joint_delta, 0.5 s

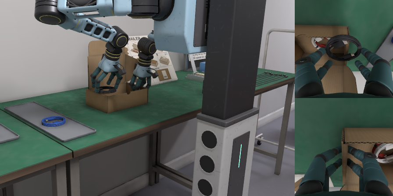R joints 91 31 -125 109 63 -56 0, 427 -111 47, 20 0 -98, 1 100 0, 3, tips 19 -8 130, 19 11 130, -19 10 131, -19 -9 130. L joints 86 40 -113 126 49 -72 6, 412 107 111, 38 -1 -93, 1 100 0, 80, tips 18 47 131, 19 -49 131, -19 -37 131, -19 37 131. Torso joints 759. Base. Camera -608 901 426, 67 -69 -27, -71 -70 3

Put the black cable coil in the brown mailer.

R501500500502500499501497t500518491i500469481m500466477r500532477 L427303526278509529498484t500483499i500526499m500514498r500486498 B500500500
